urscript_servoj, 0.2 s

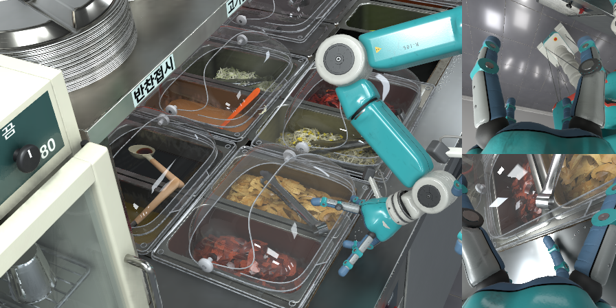R joints 57 57 -105 126 -164 103 148, 365 -368 888, 53 -56 -64, -41 48 -77, 103, tips 0 -98 105, 101 0 104, 0 18 123, -101 0 104. L joints 113 29 -73 79 -66 97 -14, 419 0 1254, 0 0 -100, 0 -100 0, 126, tips 0 73 123, 73 0 123, 0 -73 123, -73 0 123. Torso joints 543. Camera 1025 391 1944, -38 -67 -64, -82 56 -10
servoj([1.0023, 0.9910, -1.8396, 2.1944, -2.8627, 1.7891, 2.5823]) # right
rq_move(46) # right
set_thumb([0.000, -0.098, 0.105]) # right
set_index([0.101, 0.000, 0.104]) # right
set_middle([0.000, 0.018, 0.123]) # right
set_ring([-0.101, 0.000, 0.104]) # right
servoj([1.9717, 0.4988, -1.2782, 1.3719, -1.1531, 1.6997, -0.2435]) # left
rq_move(0) # left
set_thumb([0.000, 0.073, 0.123]) # left
set_index([0.073, 0.000, 0.123]) # left
set_middle([0.000, -0.073, 0.123]) # left
set_ring([-0.073, 0.000, 0.123]) # left
set_torso([0.543])

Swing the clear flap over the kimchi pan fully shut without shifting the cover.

servoj([1.0084, 0.9486, -1.8091, 2.1844, -2.7843, 1.8527, 2.6349]) # right
rq_move(47) # right
set_thumb([0.000, -0.099, 0.105]) # right
set_middle([0.000, 0.019, 0.123]) # right
servoj([1.9684, 0.5004, -1.2793, 1.3760, -1.1548, 1.6967, -0.2429]) # left
set_torso([0.544])
